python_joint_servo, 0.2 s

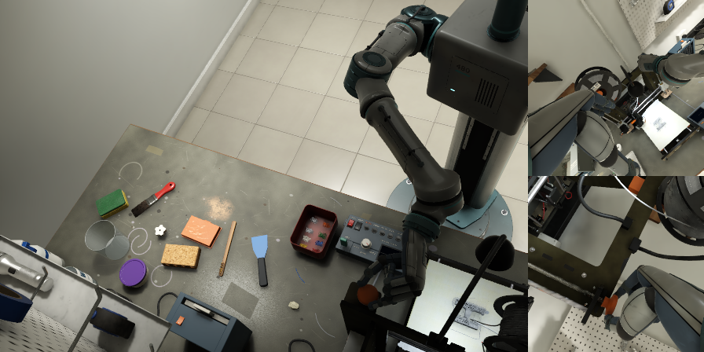R joints 112 -3 83 60 21 64 162, 726 129 1223, 85 -46 -25, 48 87 5, 11, tips 13 25 122, 15 67 123, 7 33 70, -8 29 64, -17 31 56. L joints 157 60 83 91 -19 -148 99, 399 302 1366, 0 0 -100, -99 -17 0, 93, tips 15 10 122, 21 -103 119, 4 -105 123, -13 -106 119, -28 -102 98. Torso joints 787. Camera 899 263 2063, -24 -46 -85, -66 72 -21
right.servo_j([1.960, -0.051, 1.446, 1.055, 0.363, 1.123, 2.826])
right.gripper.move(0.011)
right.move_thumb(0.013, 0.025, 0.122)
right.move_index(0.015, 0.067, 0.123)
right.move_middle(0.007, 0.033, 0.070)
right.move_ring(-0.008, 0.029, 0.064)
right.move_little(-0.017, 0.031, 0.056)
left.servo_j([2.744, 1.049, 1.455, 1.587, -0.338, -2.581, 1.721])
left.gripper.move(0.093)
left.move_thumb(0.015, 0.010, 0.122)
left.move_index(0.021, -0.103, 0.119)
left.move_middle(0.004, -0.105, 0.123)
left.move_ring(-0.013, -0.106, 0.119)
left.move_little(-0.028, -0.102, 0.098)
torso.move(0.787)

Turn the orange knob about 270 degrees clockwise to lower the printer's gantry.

right.servo_j([1.966, -0.056, 1.442, 1.061, 0.369, 1.149, 2.826])
right.gripper.move(0.000)
right.move_thumb(0.020, 0.047, 0.114)
right.move_index(0.019, 0.041, 0.116)
right.move_middle(0.007, 0.032, 0.071)
right.move_ring(-0.008, 0.029, 0.063)
right.move_little(-0.017, 0.031, 0.057)
left.servo_j([2.748, 1.048, 1.453, 1.587, -0.333, -2.583, 1.725])
